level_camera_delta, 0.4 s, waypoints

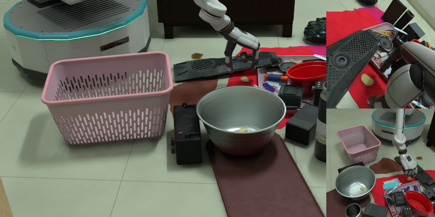R 251 926 1750, -4 100 -1, 98 4 20, 46, tips 22 20 176, 21 113 178, 9 62 105, -14 57 94, -30 55 85. Camera 999, -4 53 85, 100 7 0

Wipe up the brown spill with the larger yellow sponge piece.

R490543512500501500499t500500500i500500500m500500500r500501500l500501499
